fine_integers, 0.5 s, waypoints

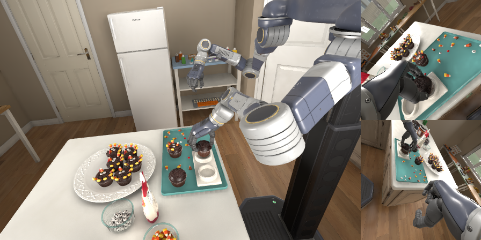R 388 -347 149, 0 0 -100, 58 81 0, 27, tips 16 18 106, 16 77 108, 6 44 75, -10 40 66, -21 39 59. L 424 29 72, 0 -1 -100, -98 18 0, 42, tips 15 -16 125, 21 -72 126, 4 -73 125, -13 -67 122, -28 -68 110. Base. Camera 495 651 575, 1 -86 -52, -99 5 -10
38810,-34690,14890,-9581,-29902,8,2737,1587,1779,10649,1648,7659,10778,616,4372,7458,-982,3973,6634,-2093,3926,5925,42350,2942,7219,20072,-24097,69,4162,1517,-1606,12492,2098,-7231,12578,414,-7304,12546,-1284,-6722,12200,-2773,-6796,10962,0,0,0

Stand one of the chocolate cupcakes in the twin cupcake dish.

38842,-34713,14873,-9579,-29901,4,2755,1577,1774,10640,1649,7674,10783,618,4374,7470,-996,3986,6623,-2147,3917,5893,42483,3095,6338,19692,-24402,38,2637,1512,-2019,12461,2094,-7034,12554,417,-7180,12523,-1271,-6591,12173,-2757,-6863,10958,10,-5,-1
